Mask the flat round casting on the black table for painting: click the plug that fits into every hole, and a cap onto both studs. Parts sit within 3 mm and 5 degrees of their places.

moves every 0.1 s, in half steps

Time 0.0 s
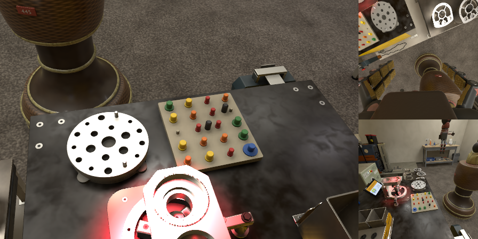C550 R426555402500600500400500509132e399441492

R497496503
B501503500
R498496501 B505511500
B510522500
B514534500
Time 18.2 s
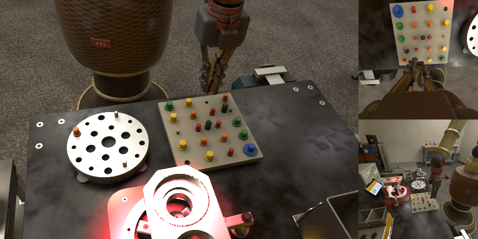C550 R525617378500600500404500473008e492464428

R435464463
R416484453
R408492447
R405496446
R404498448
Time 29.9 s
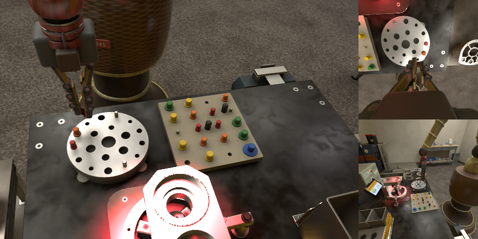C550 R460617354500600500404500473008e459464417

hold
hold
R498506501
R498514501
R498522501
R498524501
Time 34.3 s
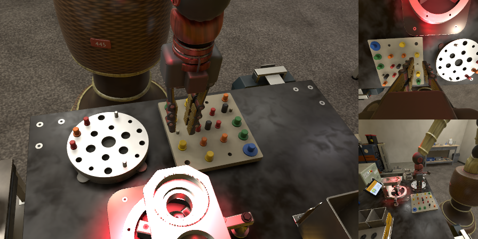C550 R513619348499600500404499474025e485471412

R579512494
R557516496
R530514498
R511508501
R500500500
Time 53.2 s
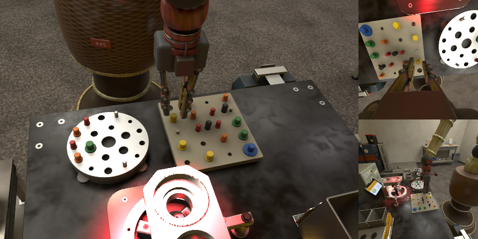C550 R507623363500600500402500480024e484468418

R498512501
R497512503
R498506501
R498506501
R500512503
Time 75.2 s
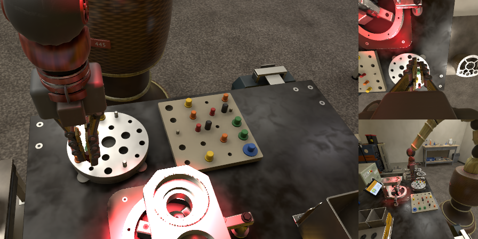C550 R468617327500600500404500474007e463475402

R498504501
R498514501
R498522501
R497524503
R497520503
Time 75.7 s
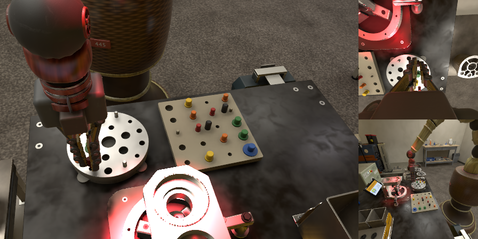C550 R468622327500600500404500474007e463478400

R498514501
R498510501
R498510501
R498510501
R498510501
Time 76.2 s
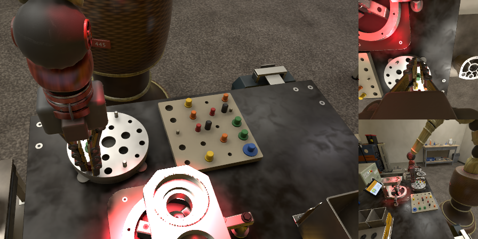C550 R468625326500600500404500474007e463480398

R498508501
R500508503
hold
hold
R500502503
R500494503
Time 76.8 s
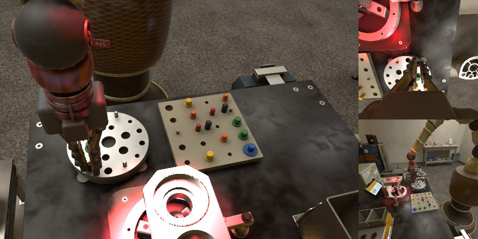C550 R468625326500600500404500474007e463480398

hold
R500492503
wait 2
R498494501500500500510
R498494501500500500509
hold
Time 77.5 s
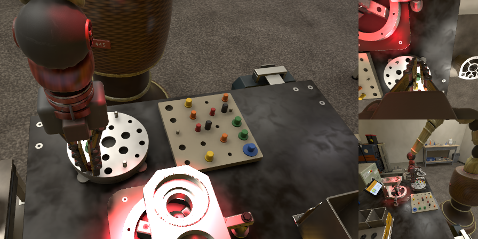C550 R468625326499600500404499474007e463480398

hold
hold
R498496501
hold
hold
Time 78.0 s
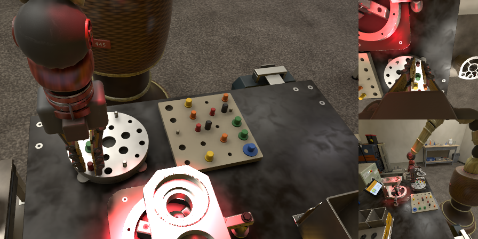C550 R468625326500600500404500474017e463480398

hold
R498486504500500500508
R501474504
R510466505
R524470506
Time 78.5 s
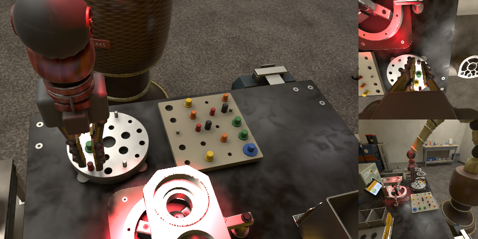C550 R469621327500600500404500474017e464478400

R552478512
R581490518
R597496523
R602496524
R600496523500500497500
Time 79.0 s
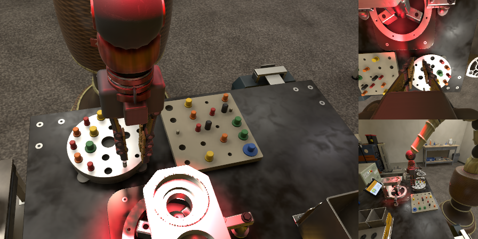C550 R491619331499600500404499474025e474476403

R600496523
R602496521
R603496523
R599502524
R591506521
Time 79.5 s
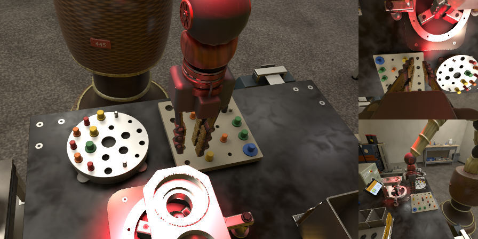C550 R517619336499600500404499474025e487477405

R571512516
R550516513
R528514508
R511506504
hold
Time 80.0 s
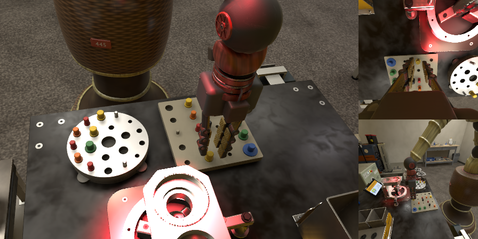C550 R526623338500600500404500474025e494481405

hold
hold
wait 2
R498504501
R498512501
R498512501
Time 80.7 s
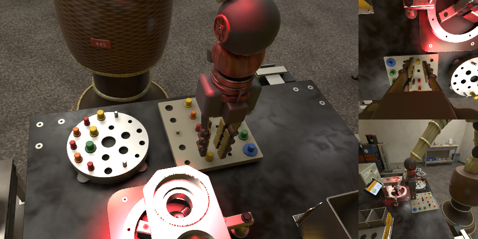C550 R526625338500600500404500474025e494482405

R498506501
R498506501
R500510503
R500512503
R498510501500500500476
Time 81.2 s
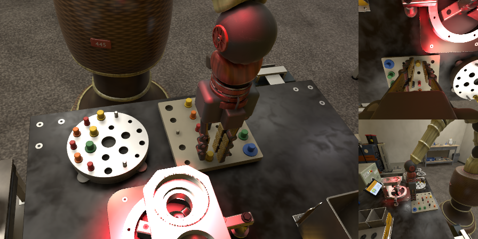C550 R526628338500600500404500474025e494484403

R498506501
hold
hold
R497496503
hold
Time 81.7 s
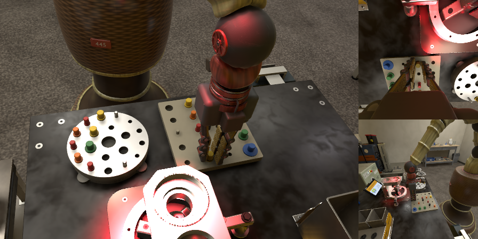C550 R526629338500600500404500474014e495484403

hold
hold
hold
hold
R500478503
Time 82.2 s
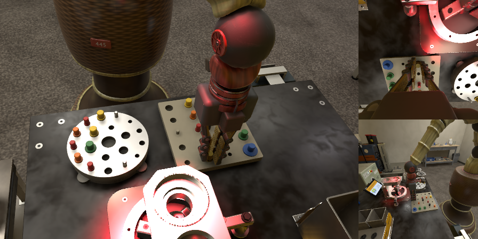C550 R526629338500600500404500474012e495484403

R498456501
R493434501
R480428501
R451442497
R420462492
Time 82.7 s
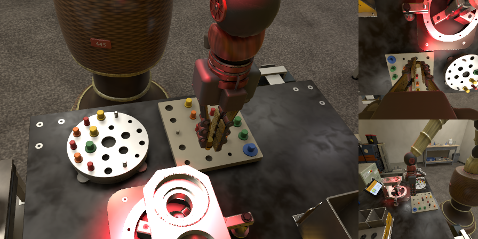C550 R522616337500600500404500474012e490476408

R393484491
R382492490
R377496491
R380498491
R383500491
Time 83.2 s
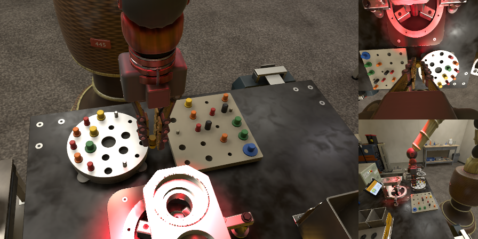C550 R494614335501600501404501474012e475472407

R391502492
R411506494
R436508496
R466506500
R484502500
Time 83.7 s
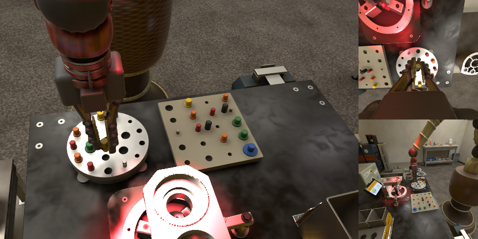C550 R474616333501600501403501474012e466472406

hold
hold
hold
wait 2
R500504503
R500512503
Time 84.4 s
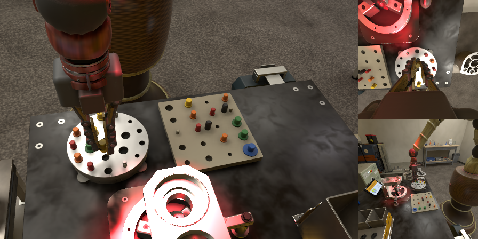C550 R474617333500600501404500474012e466473405

R500522503
R500524500
R498520501
R498514501497500500500
R498510501
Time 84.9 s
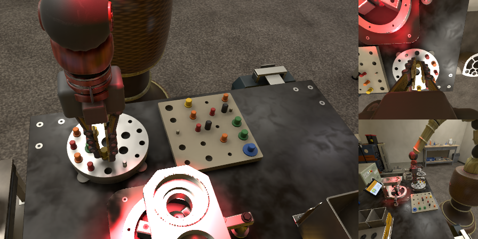C550 R474623333500600500404500474012e466476403

R500510503
R498510501
R498510501
R498506501
R498506501
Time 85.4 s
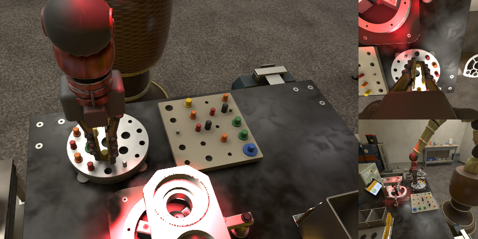C550 R474625333500600500404500474012e466477402

hold
hold
R498500501
R498492501
hold
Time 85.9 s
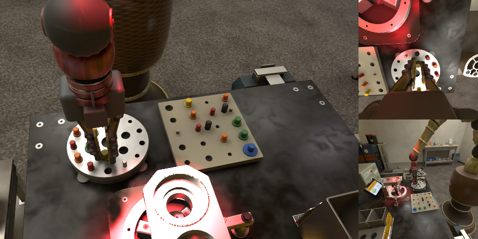C550 R474625333500600500404500474012e466477402

hold
R498490501
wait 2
R498492501500500500510
R498492501500500500508
hold
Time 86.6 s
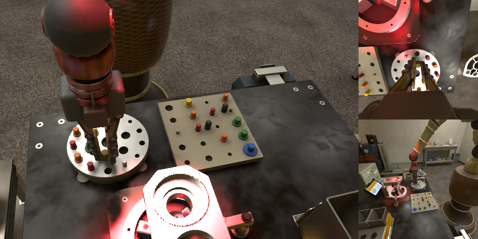C550 R474625333500600500404500474012e466477402

hold
hold
hold
R500500503
hold
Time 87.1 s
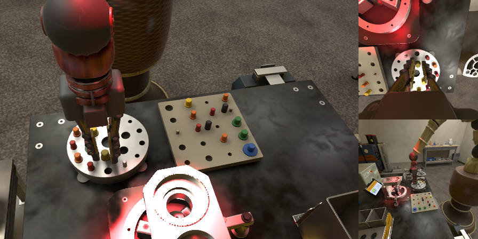C550 R474625333500600500404500474020e466477402

hold
hold
R498486501500500500504
R500476503
R511466504
R528470508
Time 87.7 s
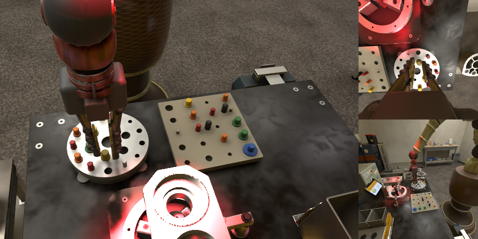C550 R475620333500600500404500474021e467475404

R559478511
R587490516
R605496519
R610498519
R612496521
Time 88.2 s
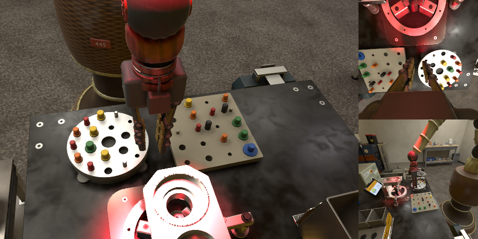C550 R499619337499600500404499474025e478474406

R612496521
R612496521
R612496521
R613496520
R610498519
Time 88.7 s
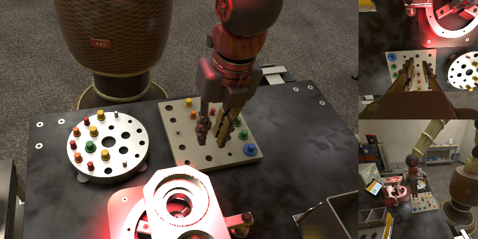C550 R528619341499600500404499474025e493477409

R608502519
R599506518
R580512514
R556518510
R529514507
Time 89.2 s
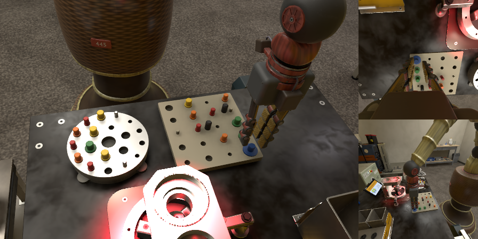C550 R549623344499600500404499474025e505483409

R511506504
R501500502
hold
hold
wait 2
R497504503
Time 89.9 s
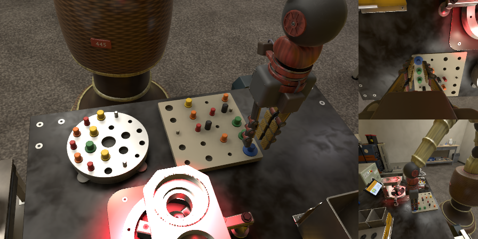C550 R550623344500600500404500474024e506484409

R497510500
R497510500
R497504500
R498506501
R497512503
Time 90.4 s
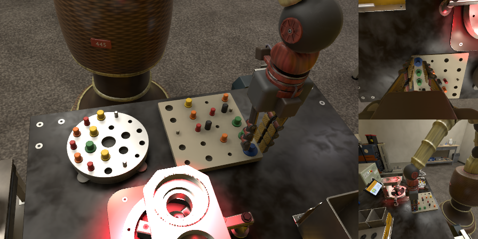C550 R549626344500600500404500474025e506486408

R500514503
R498508501499498498476
R498502501
R497500503
hold
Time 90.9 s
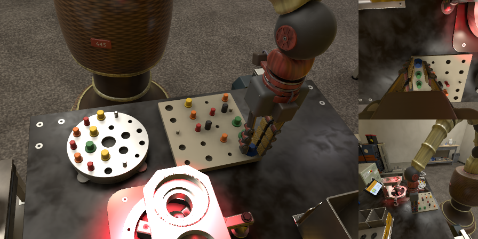C550 R549629344500600500404500473024e507487407

hold
hold
hold
hold
hold
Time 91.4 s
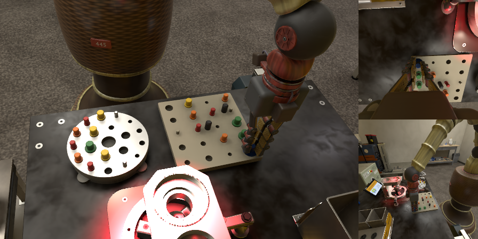C550 R549629344500600500404500473012e507487407

R498476501
R498456501
R493434501
R479432502
R449444501
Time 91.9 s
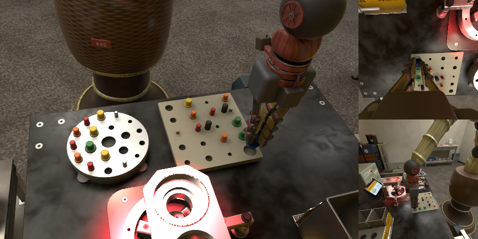C550 R548619344501600499404500473012e504481410

R418466499
R394486498
R385492497
R381494498
R381496498
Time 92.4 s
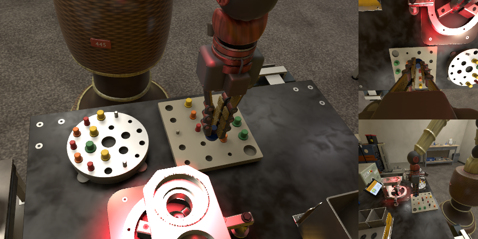C550 R523615343501600500404501473012e490473412

R381496498
R381496498
R381496498
R381498501
R387500499
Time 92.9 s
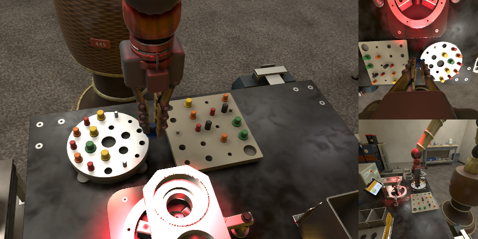C550 R493615343501600500404501473012e475469412

R394502498
R415504498
R438508500
R466508503
R486502502
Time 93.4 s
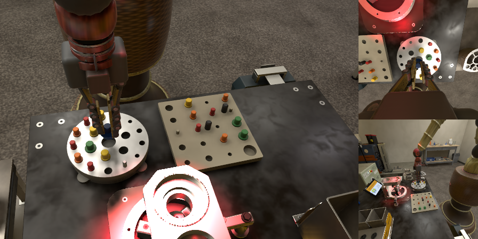C550 R474617343501600500404501473012e466469411

R496498501
hold
hold
hold
hold
R500504500507502502500
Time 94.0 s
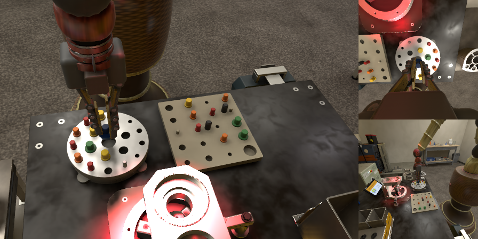C550 R473617343500600500404500473012e465469411

R500512500511502504500
R500522500514500504500
R500524500511500504500
R498520501507500502500
R498514501
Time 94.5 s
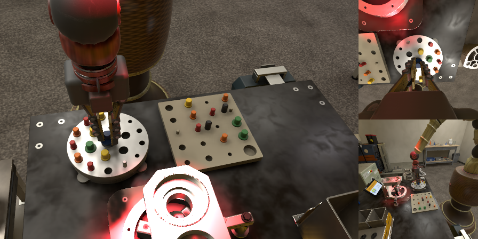C550 R474623342497599510404500474012e467475404

R498510501
R498510501
R498510501
R498510501
R498510501
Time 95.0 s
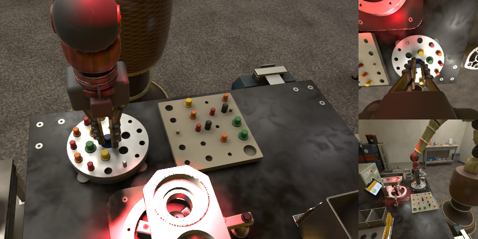C550 R474625342497600509404500474012e467477402

R498512501
hold
R498510501
R498502501
R498496501
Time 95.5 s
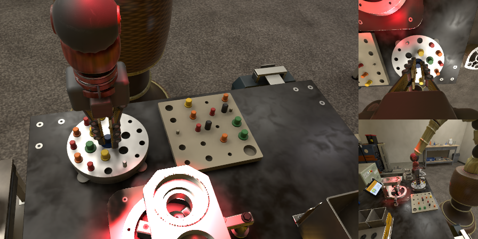C550 R474625342498600510404500474012e467477402

hold
hold
hold
R498494501
R498492501
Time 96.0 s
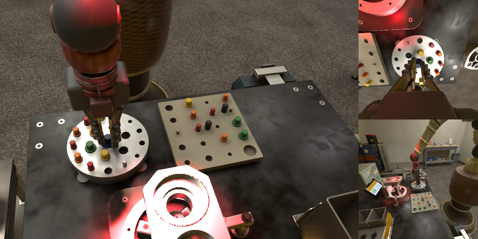C550 R474625342497600509404500474012e467476403

R498488501
R498486501
R500484503
R498484504
R498484501
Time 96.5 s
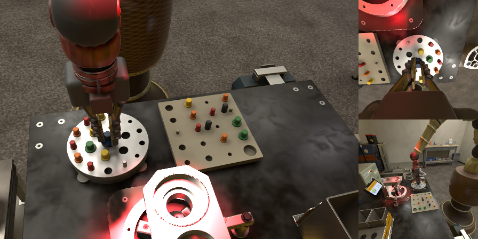C550 R474622342497600509404500474012e467475404

R498484501
R498484501
R498484501
R498484504
R498484504
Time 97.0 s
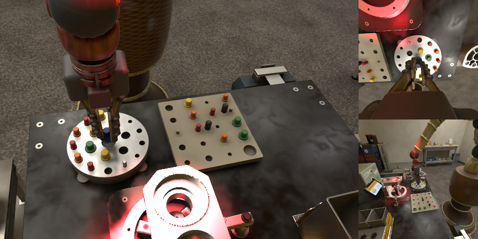C550 R474619342497600509404500474012e467473405

R500486503
R498490501
hold
hold
hold
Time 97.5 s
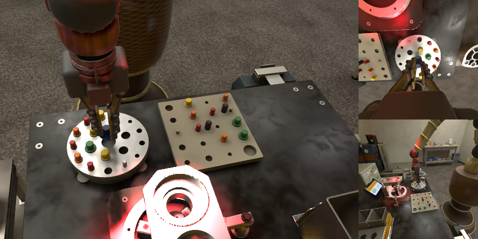C550 R474618342497600509404500474012e467472406

R498502504496500498500
R498510504490500498500
R497516505486500496500
R498518504486500496500
R498518504492500496500
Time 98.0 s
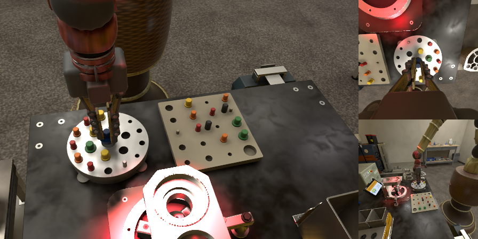C550 R474622343500600501404500473012e466472408

R500514503496500498500
R499510498
R499510498
R498510501
R498510501
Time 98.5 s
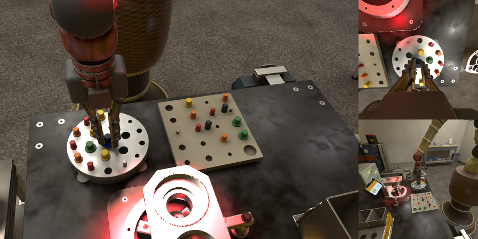C550 R474625343500600500404500473012e466474406

R498508501
R498510501
R498512501
R498508501
R498500501
